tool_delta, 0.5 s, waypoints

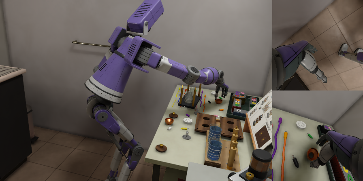R 658 696 1714, 0 100 0, 81 0 59, 71, tips 15 3 124, 24 89 125, 6 90 125, -10 40 66. L -199 1027 1923, -25 59 -76, -7 -80 -60, 96, tips 15 12 123, 21 -106 124, 4 -106 125, -13 -107 122. Base. Camera 1512, 2 37 93, 100 -5 0

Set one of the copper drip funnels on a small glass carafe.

R500500526500500500484t500507500i500490500m500491500r500500500 L500500499500500500500 B500500500
